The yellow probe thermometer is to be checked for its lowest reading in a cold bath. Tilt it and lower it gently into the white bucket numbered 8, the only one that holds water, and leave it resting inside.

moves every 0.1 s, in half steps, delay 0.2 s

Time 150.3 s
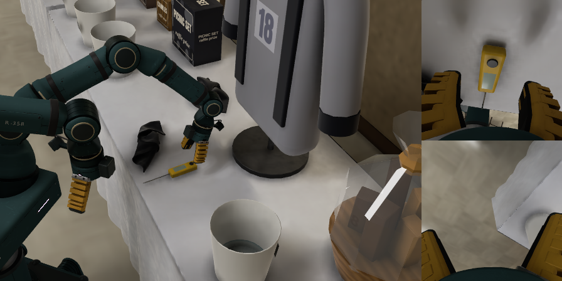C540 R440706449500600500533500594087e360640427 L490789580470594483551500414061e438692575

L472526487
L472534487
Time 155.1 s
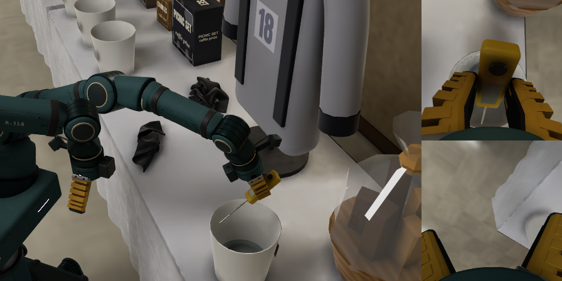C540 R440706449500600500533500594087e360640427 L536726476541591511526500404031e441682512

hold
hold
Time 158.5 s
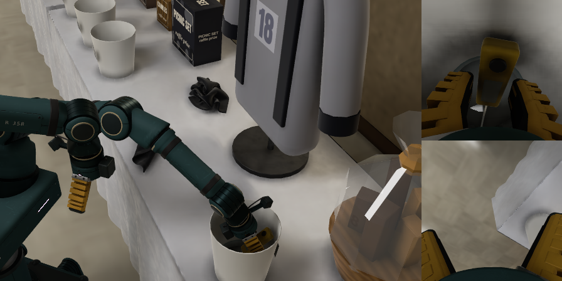C540 R440706449500600500533500594087e360640427 L536776476542590512526500404048e447700509

L491478498
L491462498
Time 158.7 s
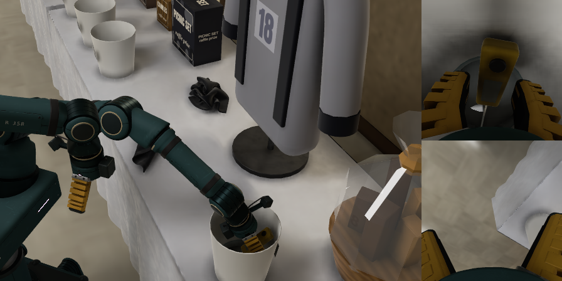C540 R440706449500600500533500594087e360640427 L535776476542590512526500404048e447700509

L491450498
L496434499
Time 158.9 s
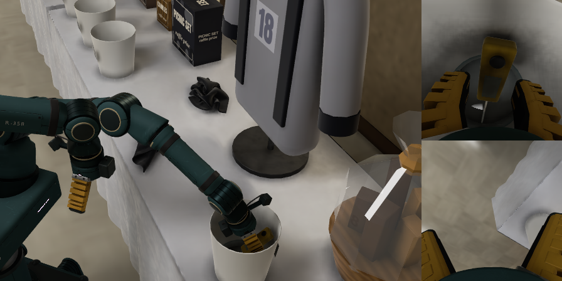C540 R440706449500600500533500594087e360640427 L535774476542590511526500404048e446697509

L500424500
L506414500
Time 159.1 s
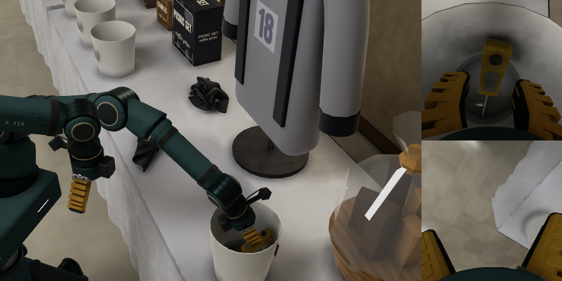C540 R440706449500600500533500594087e360640427 L534768476542590512526500404048e445693510

L509410502500500500539
L509412502
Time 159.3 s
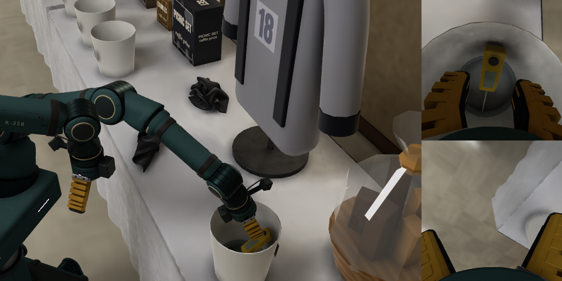C540 R440706449500600500533500594087e360640427 L534758476542590511526500404048e444689511

L507422502
L504440501
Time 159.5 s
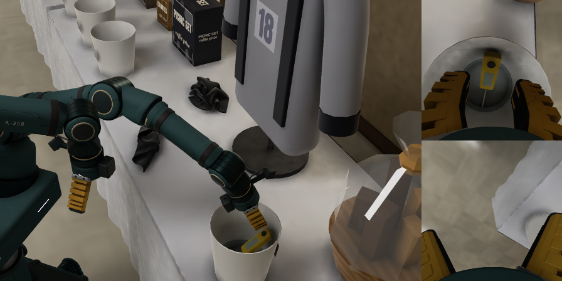C540 R440706449500600500533500594087e360640427 L535748476542590511526500404048e443687511

L502456501
L502476500
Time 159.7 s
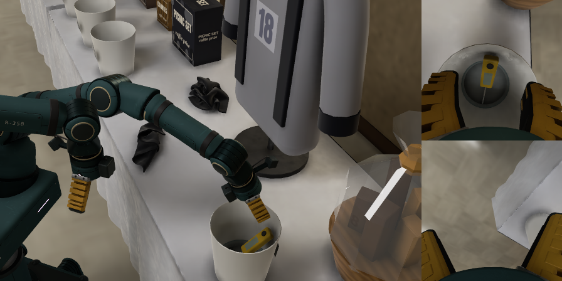C540 R439706449500600500533500594087e360640427 L536740476542590511526500404076e442685512

hold
hold
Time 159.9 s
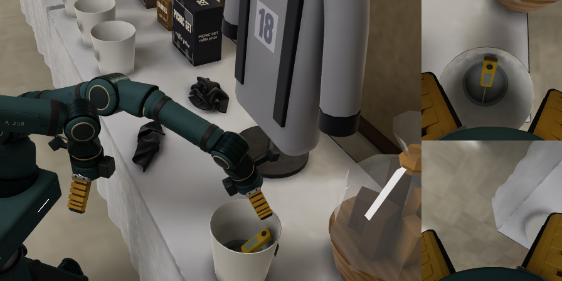C540 R440706449500600500533500594087e360640427 L536735476542590511526500404087e442684512

hold
hold
